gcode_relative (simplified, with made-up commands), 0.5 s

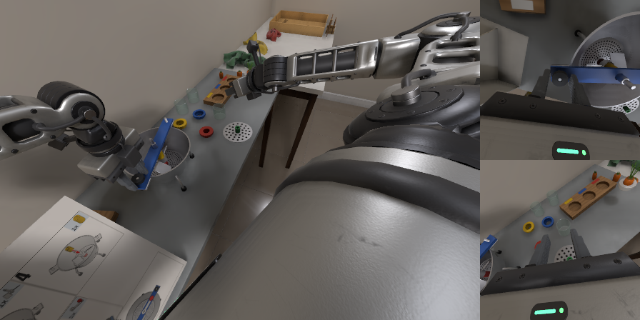R 495 -441 191, 81 -10 -58, -12 -99 0, 40. L 436 -41 145, 0 0 -100, 52 -85 0, 38. Base. Head -46 52. Camera 92 -54 513, 43 -44 -79, -72 -70 0

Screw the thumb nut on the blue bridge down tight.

T2 G91 G1 X0.0 Y0.0 Z0.0 A0.3 B0.1 C42.5 S37.9
